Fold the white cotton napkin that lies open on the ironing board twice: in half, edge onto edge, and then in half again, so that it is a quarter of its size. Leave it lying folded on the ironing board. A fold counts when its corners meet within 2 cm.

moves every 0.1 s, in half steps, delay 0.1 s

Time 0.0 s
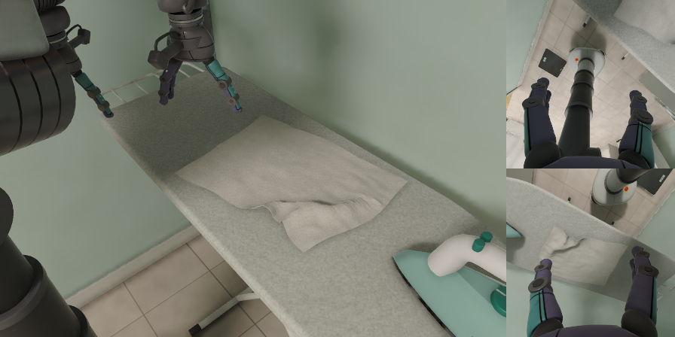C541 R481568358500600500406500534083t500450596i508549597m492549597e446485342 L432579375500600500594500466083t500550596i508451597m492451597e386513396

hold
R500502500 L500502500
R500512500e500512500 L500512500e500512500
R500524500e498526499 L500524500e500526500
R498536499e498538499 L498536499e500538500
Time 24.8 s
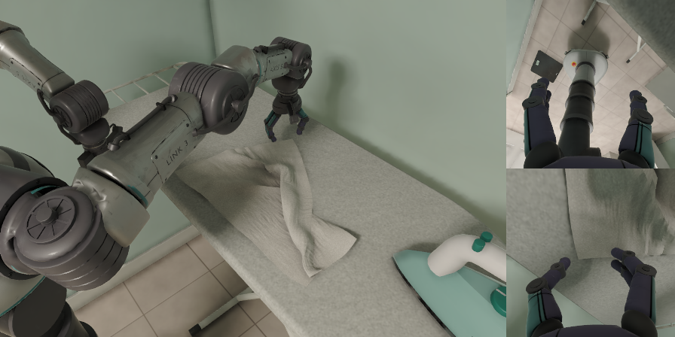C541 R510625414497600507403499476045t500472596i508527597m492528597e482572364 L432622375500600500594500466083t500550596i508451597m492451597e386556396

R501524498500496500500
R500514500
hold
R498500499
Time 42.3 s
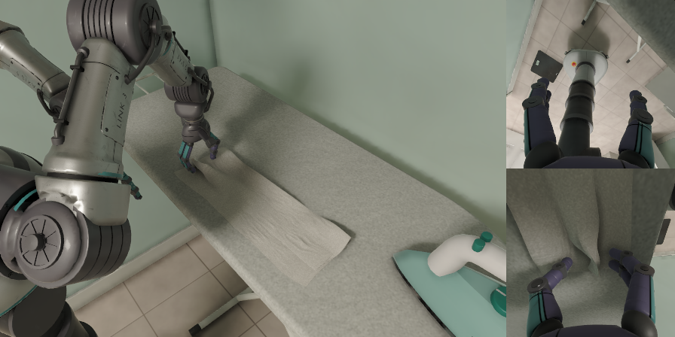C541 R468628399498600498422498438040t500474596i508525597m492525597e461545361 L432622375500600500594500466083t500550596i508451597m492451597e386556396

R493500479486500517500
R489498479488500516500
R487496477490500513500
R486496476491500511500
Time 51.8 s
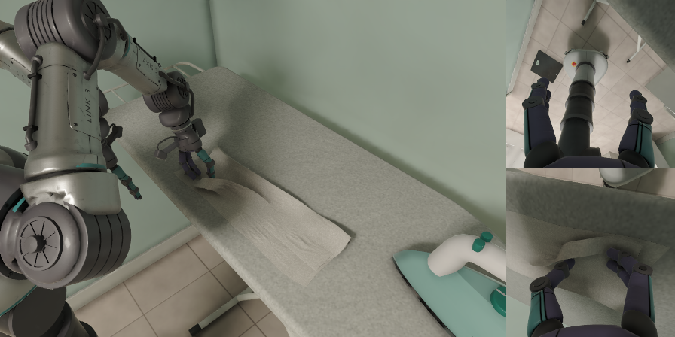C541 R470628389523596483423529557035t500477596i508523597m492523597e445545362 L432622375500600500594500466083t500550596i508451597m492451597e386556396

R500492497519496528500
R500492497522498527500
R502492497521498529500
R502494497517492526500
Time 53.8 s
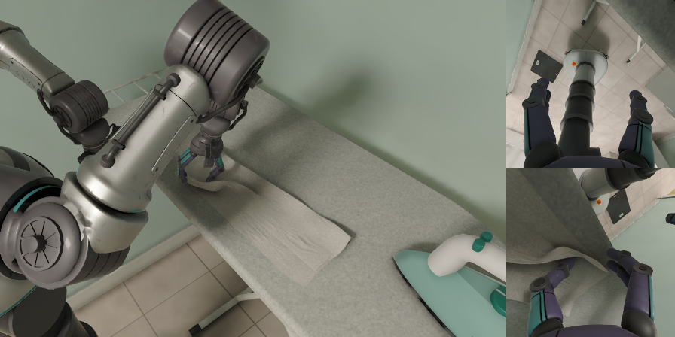C541 R468624382464593491410462477035t500477596i508523597m492523597e490547346 L432622375500600500594500466083t500550596i508451597m492451597e386556396

R490500484500466500500
R489500481500470500500
R491502483500476500500
R495500491500486500500
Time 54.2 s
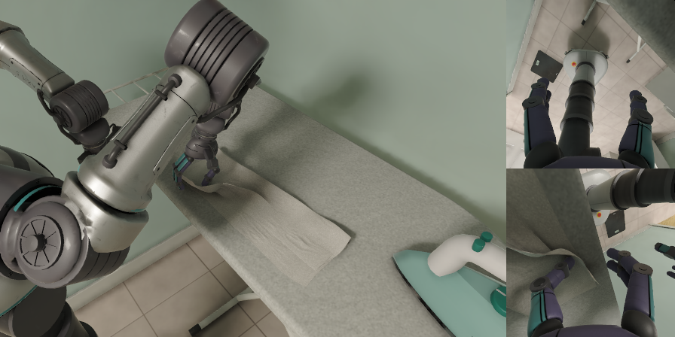C541 R466624379466593483417462459035t500477596i508523597m492523597e489547346 L432622375500600500594500466083t500550596i508451597m492451597e386556396

hold
R498500499
hold
R501500498
R509502492503496492500
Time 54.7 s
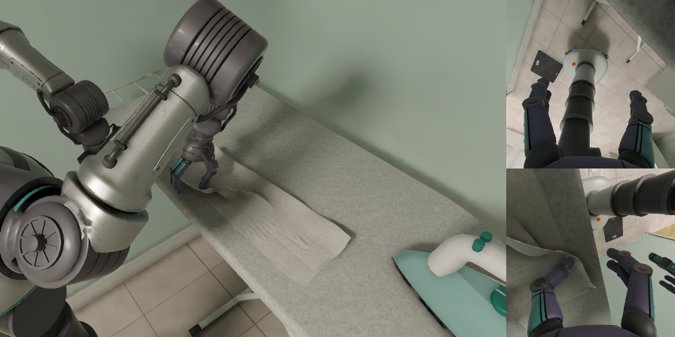C541 R466624378467593481420462453035t500477596i508523597m492523597e489547346 L432622375500600500594500466083t500550596i508451597m492451597e386556396

R516504482507492488500
R521506476510490485500
R525506474510492485500
R528504471506494489500
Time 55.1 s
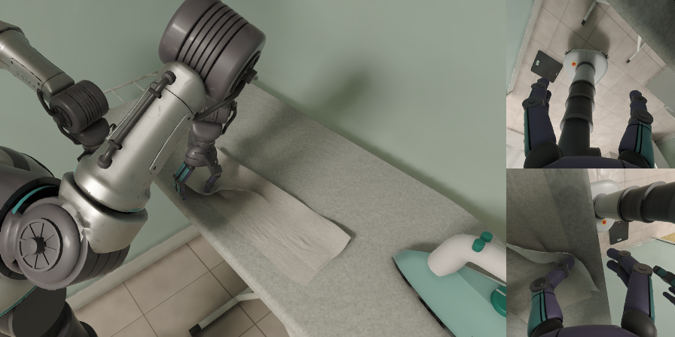C541 R469625375475596484420470448035t500477596i508523597m492523597e488544344 L432622375500600500594500466083t500550596i508451597m492451597e386556396

R528502468505498494500
R529502467504500495500
R529500467502500497500
R529500467502500497500
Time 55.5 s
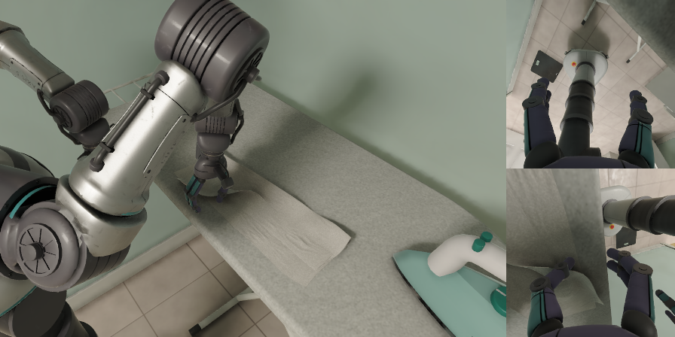C541 R476626368482598488419478445035t500477596i508523597m492523597e490541337 L432622375500600500594500466083t500550596i508451597m492451597e386556396

R529500467502500497500
R529500467501500496500
R529500467
R528500471502500497500
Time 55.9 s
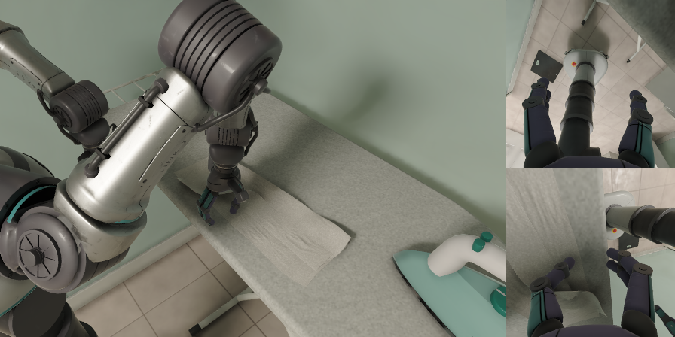C541 R481626362484598489419480445035t500477596i508523597m492523597e492540332 L432622375500600500594500466083t500550596i508451597m492451597e386556396

R523502475
R514500486
R504500495
hold
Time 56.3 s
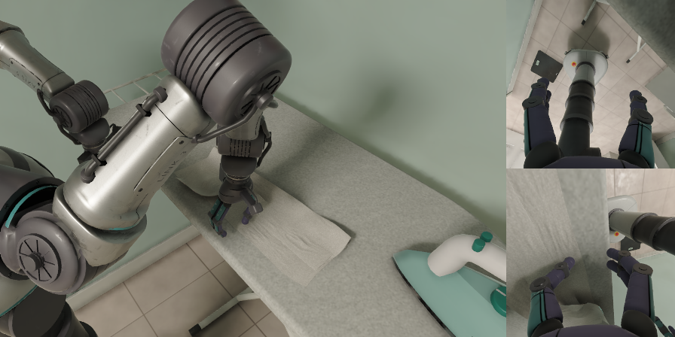C541 R486627357485598490419482445035t500477596i508523597m492523597e494540327 L432622375500600500594500466083t500550596i508451597m492451597e386556396

hold
R499486504500498500500
R500470510500496500500
R494458523498494499500
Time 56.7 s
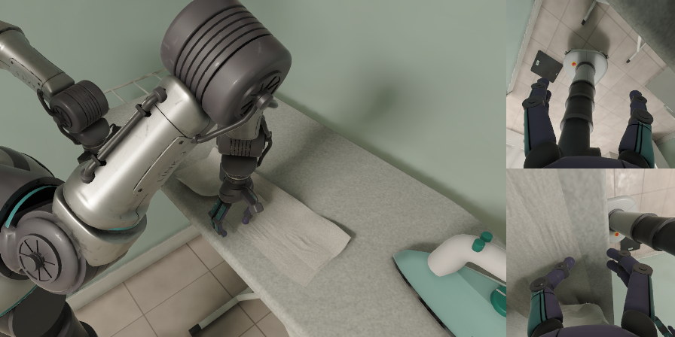C541 R486626357485598490419482444035t500477596i508523597m492523597e493540327 L432622375500600500594500466083t500550596i508451597m492451597e386556396

R487454539498490499500
R481468556499486502500
R475484567498484503500
R473494573498482503500
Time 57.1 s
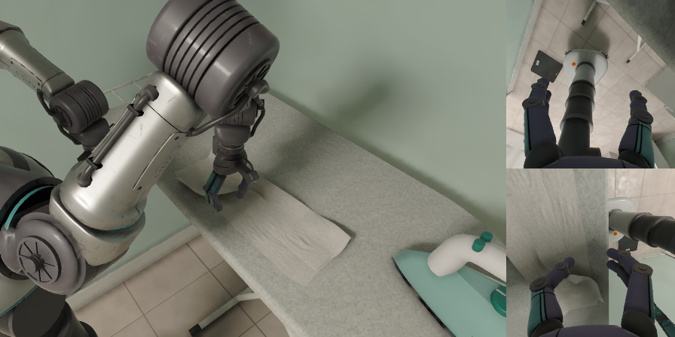C541 R484617365486598488423482439035t500477596i508523597m492523597e491538328 L432621375500600500594500466083t500550596i508451597m492451597e386556396

R473498573496482505500
R475512564494482508500
R480528551490484510500
R490532533491488508500
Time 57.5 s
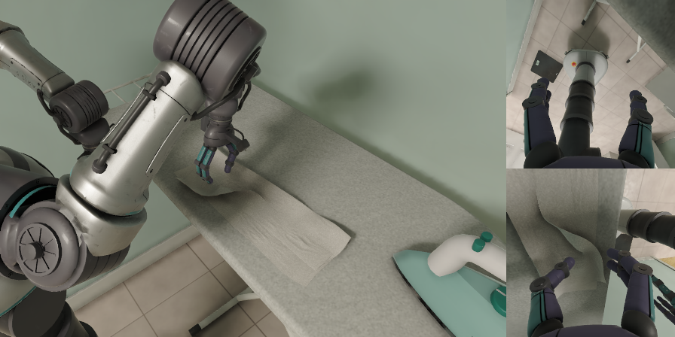C541 R478619381484597481434475429035t500477596i508523597m492523597e488546346 L432622375500600500594500466083t500550596i508451597m492451597e386556396

R496526518494490508500
R498514506496494505500
hold
hold
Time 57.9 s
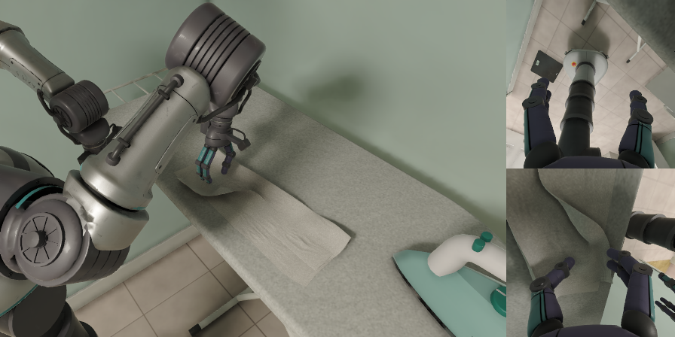C541 R477623384480595476439469427035t500477596i508523597m492523597e488550350 L432622375500600500594500466083t500550596i508451597m492451597e386556396

R501500498
hold
hold
R511504493495494503500
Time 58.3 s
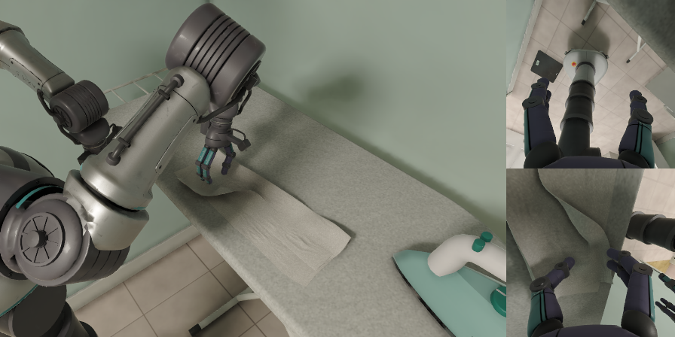C541 R477623384481595476439469427035t500477596i508523597m492523597e488550350 L432622375500600500594500466083t500550596i508451597m492451597e386556396

R523510490489488507500
R531514486487482510500
R531514484487482510500
R527512478488484509500
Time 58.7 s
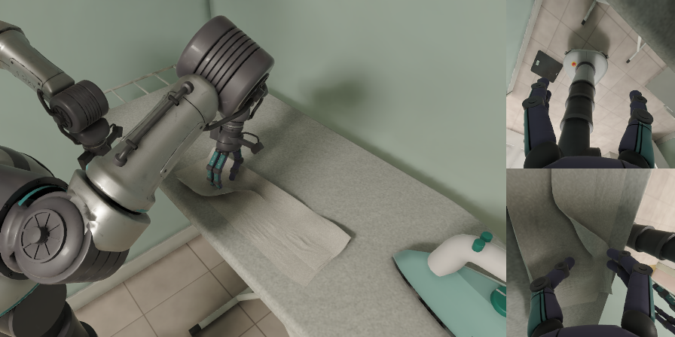C541 R482626381478591466450459424035t500477596i508523597m492523597e491555350 L432622375500600500594500466083t500550596i508451597m492451597e386556396

R521508476491486505500
R514504473495490503500
R508502471499494502500
R504500470
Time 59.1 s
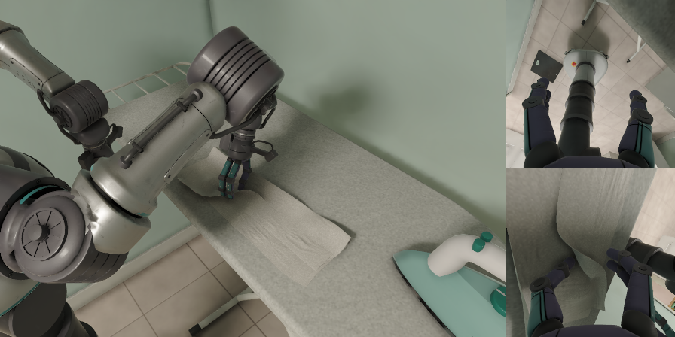C541 R486627376478589460457454422035t500477596i508523597m492523597e493556349 L432622375500600500594500466083t500550596i508451597m492451597e386556396

R502498468
R504496470501500498500
R505496468501502498500
R506496469501506498500
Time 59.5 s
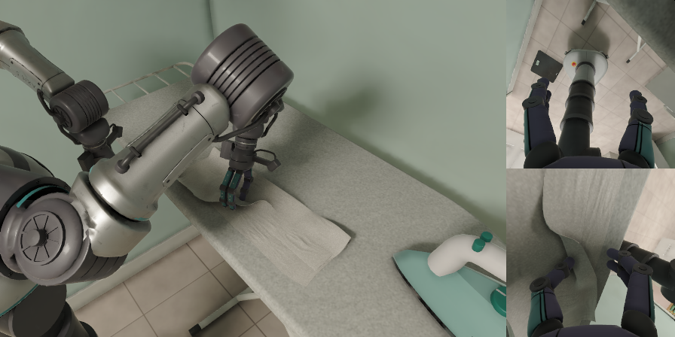C541 R486627370478589461457455421035t500477596i508523597m492523597e495554344 L432622375500600500594500466083t500550596i508451597m492451597e386556396

R511496470500508500500
R514496473500508500500
R514496473500508500500
R515498474500506500500
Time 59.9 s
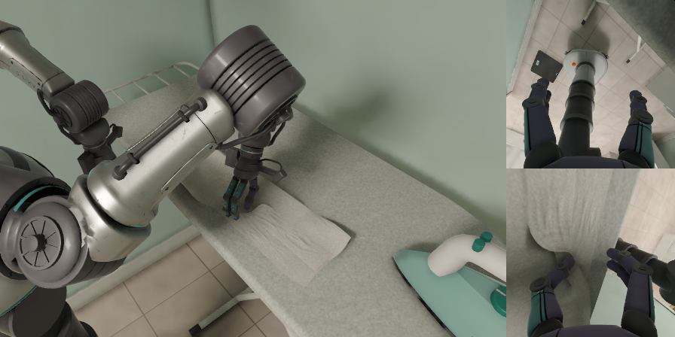C541 R489626363476590462452455424035t500477596i508523597m492523597e498551337 L432622375500600500594500466083t500550596i508451597m492451597e386556396

R515500478500506500500
R510500487
hold
R498498499
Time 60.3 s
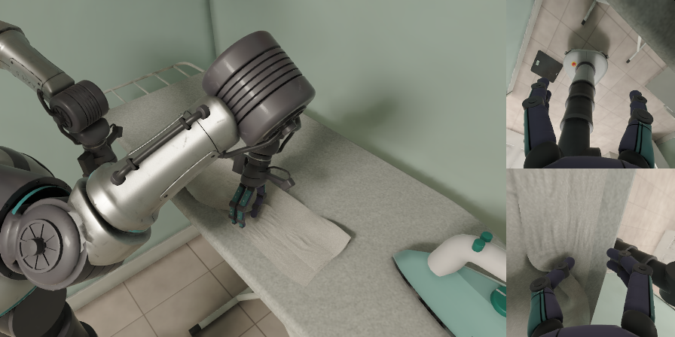C541 R491626360475590463450455426035t500477596i508523597m492523597e500551334 L432622375500600500594500466083t500550596i508451597m492451597e386556396

hold
hold
R503484505
R509470512
